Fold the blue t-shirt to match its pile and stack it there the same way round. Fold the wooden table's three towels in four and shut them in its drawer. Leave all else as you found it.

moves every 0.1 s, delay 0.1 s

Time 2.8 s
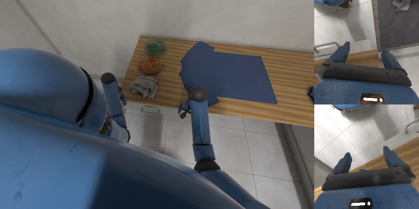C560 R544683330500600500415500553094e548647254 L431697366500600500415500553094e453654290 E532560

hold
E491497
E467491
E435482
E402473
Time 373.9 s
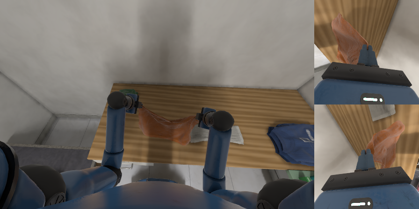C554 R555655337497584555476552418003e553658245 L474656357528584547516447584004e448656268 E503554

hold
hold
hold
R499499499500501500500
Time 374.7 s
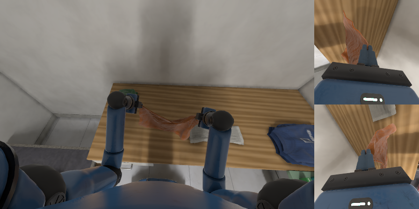C554 R554656337497584554475552418003e552658244 L473656357528584547516448584004e447656267 E503554

hold
R497500498500499500500 L495500494500499500500
R495502499500497501500 L491502489500497499500
R493505499500494501500 L486504483499494499500
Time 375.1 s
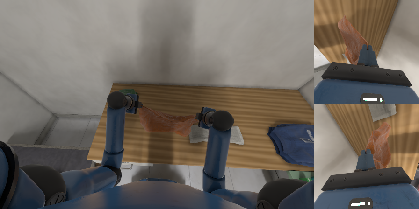C554 R554656337496584554476552418003e552658244 L473656356527584547515448584004e447656266 E503554

R492506498499492501500 L482506477499493499500
R491506497499492502500 L479506474499493499500
R490505497500492502500 L480506475499493499500
R492504498500493501500 L484505481500494499500
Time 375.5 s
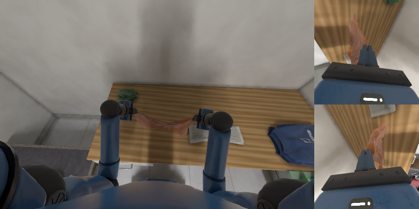C554 R550658336489584553484551415003e552658242 L465658347524584549506449586004e445658255 E503554

R495503499500495501500 L489503487500496500500
L495501494500498500500
R500501500 L499501499
hold
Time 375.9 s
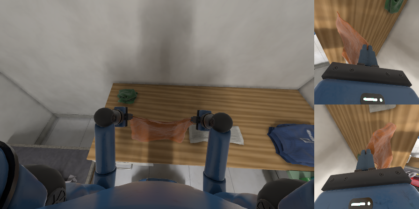C554 R548660336484584552489551415003e552658241 L460660341522584550500448586004e444658247 E503554

hold
hold
L500499499
R499499499 L500499499
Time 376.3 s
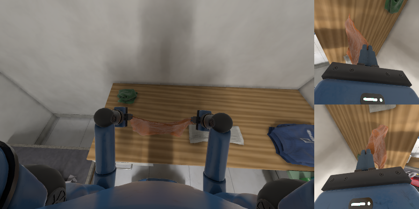C554 R548660335484584552489551415003e552658241 L460660341522584550500448586004e444658247 E503554

L500499499
hold
hold
hold
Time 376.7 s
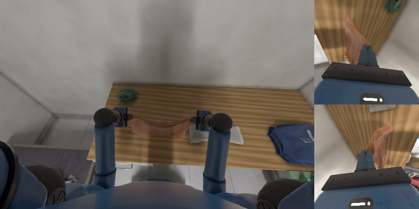C554 R548660335484584552489551415003e552658241 L460660340522584550500448586004e444658247 E503554

hold
hold
hold
hold
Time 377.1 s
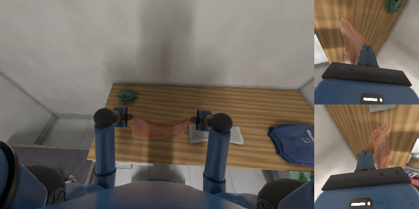C554 R548660335484584552489551415003e552658241 L460660340522584550500448586004e444658247 E503554

hold
hold
hold
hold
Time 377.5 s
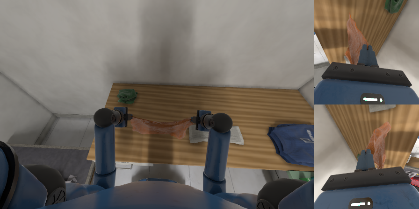C554 R548660335484584552489551415003e552658241 L460660340522584550500448586004e444658247 E503554

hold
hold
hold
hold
